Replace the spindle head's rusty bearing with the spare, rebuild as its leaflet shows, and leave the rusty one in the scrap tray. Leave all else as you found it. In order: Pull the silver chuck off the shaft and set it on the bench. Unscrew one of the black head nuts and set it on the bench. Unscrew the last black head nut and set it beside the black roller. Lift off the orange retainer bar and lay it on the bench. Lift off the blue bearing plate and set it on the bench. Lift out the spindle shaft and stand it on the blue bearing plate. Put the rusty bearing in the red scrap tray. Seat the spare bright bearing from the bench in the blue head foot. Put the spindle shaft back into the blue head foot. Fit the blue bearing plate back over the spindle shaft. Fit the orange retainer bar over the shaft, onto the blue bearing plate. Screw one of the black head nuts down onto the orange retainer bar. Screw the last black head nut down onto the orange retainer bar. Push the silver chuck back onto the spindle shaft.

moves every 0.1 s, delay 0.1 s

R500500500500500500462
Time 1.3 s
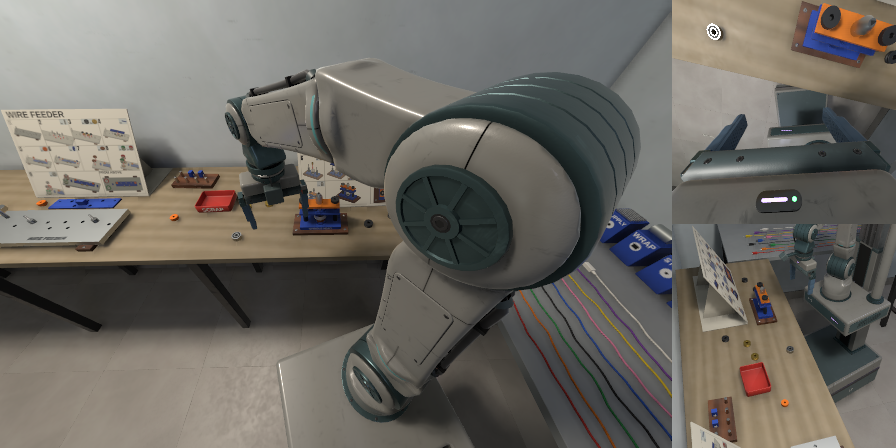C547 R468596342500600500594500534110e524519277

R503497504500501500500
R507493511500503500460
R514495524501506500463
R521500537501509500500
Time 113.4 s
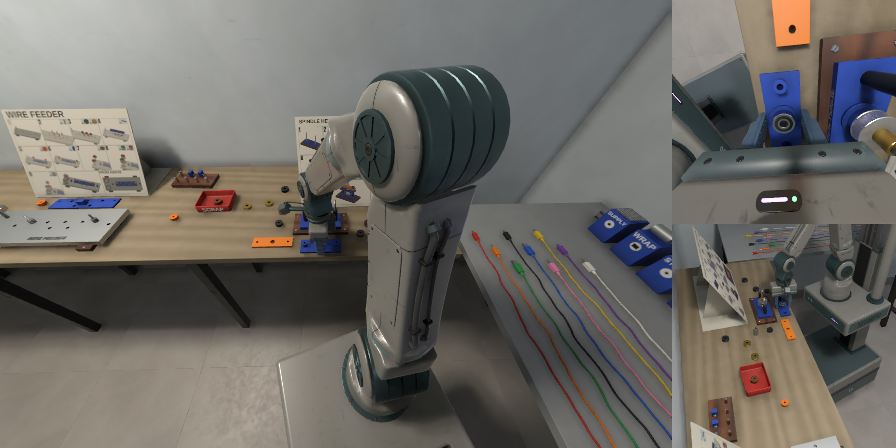C547 R489638355500600500497500600047e519522296

R500500500500500500490
R500500500500500500490
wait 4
R500490500
R500480500
R500468500
R500459502
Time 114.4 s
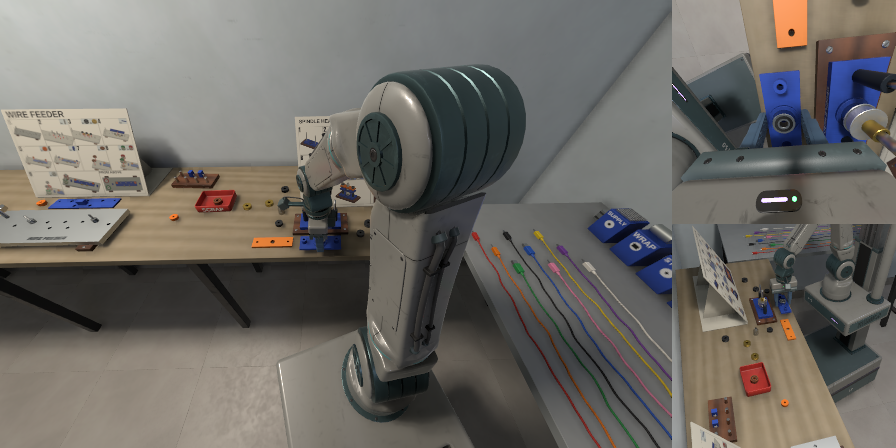C547 R489632355500600500497500600047e520521293

R500454506
R500456512
R499463523
R499471533
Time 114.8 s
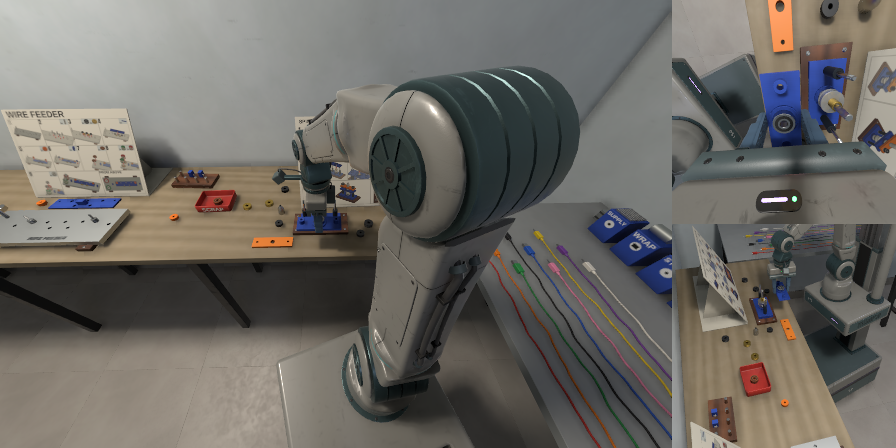C547 R489613359500600500497500600047e522520285

R499482540
R498492540
R498500531
R499505519
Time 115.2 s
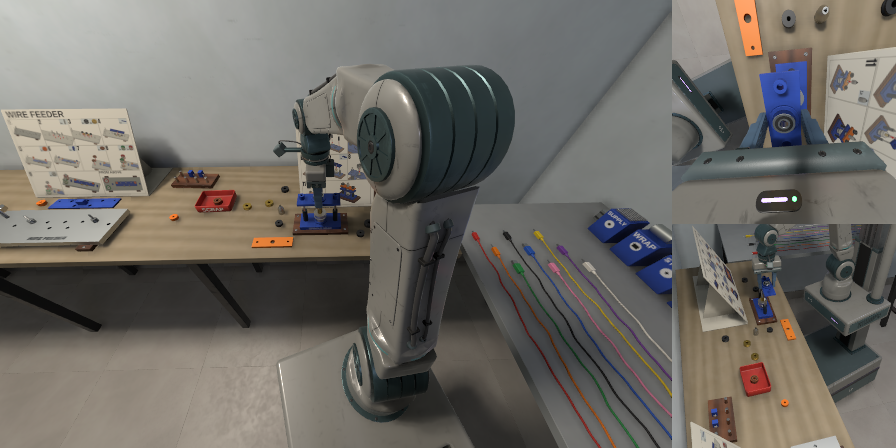C547 R488607375500600499497501600047e520522296

R500504508
hold
hold
hold
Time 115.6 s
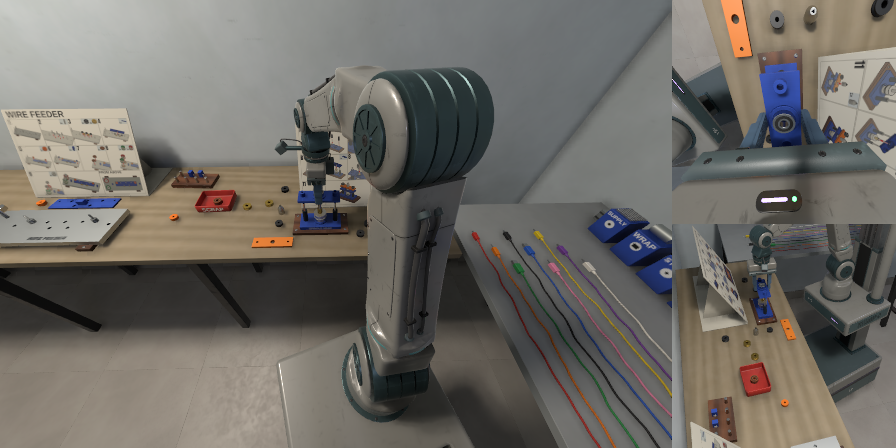C547 R488608378500600500497500600047e520523301

R500500500
R500502500
R500504499
R500505499
R500505500
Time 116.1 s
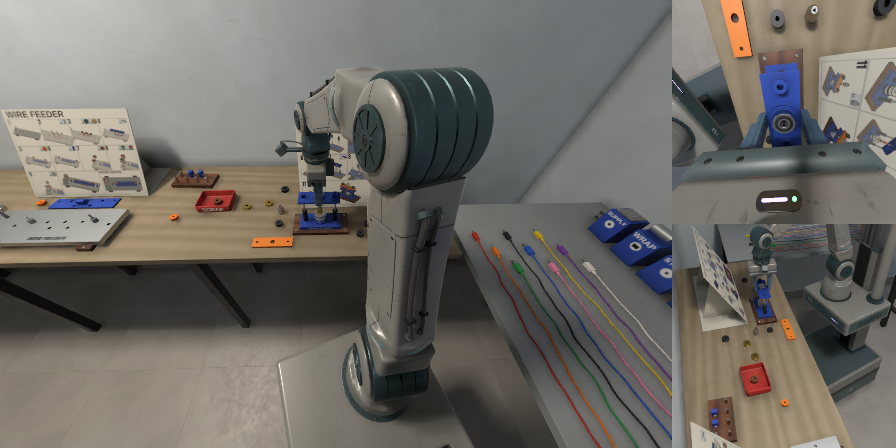C547 R488610378500600499497501600047e520523301

R500505500
R500505500
R500505500
R500505500
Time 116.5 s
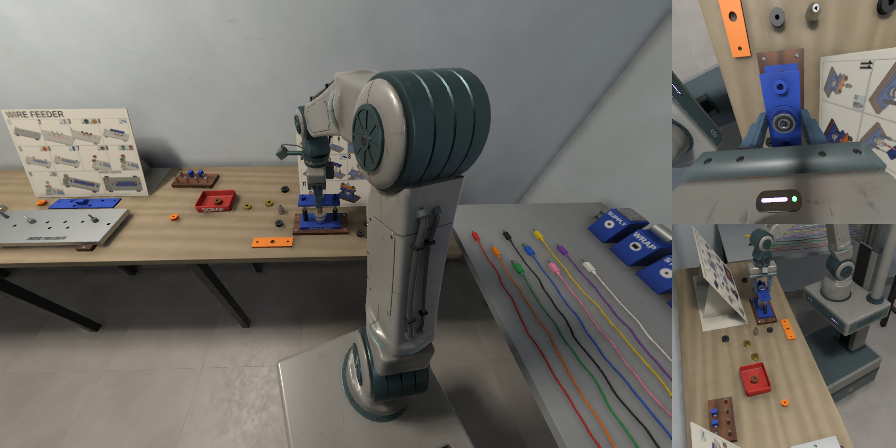C547 R488612378500600500497500600047e519523301

R500505500
R500505500
R500505500
R500505500
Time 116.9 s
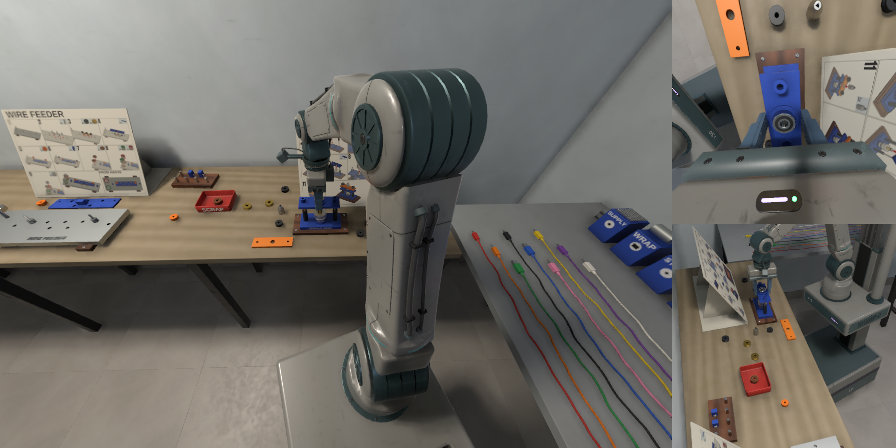C547 R488614378500600500497500600047e519523302

R500505500
R501505500
R501505500
R500505500
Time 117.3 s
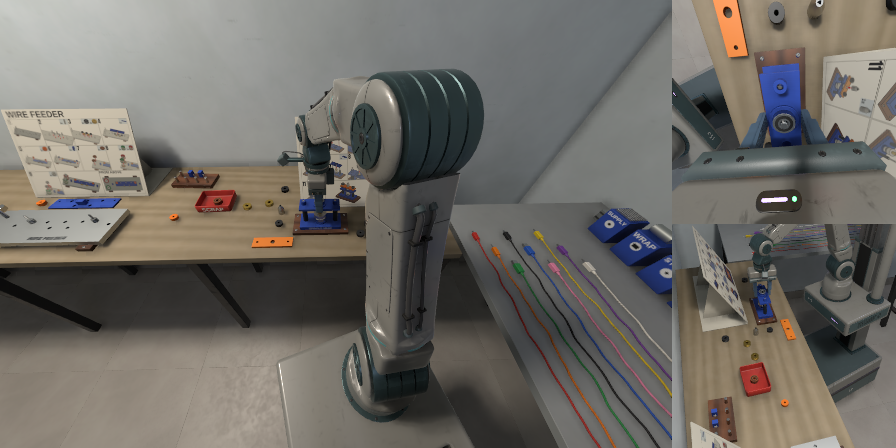C547 R488617378500600500497500600047e519524303

R500505500
R500504499
R500504500
R500505500
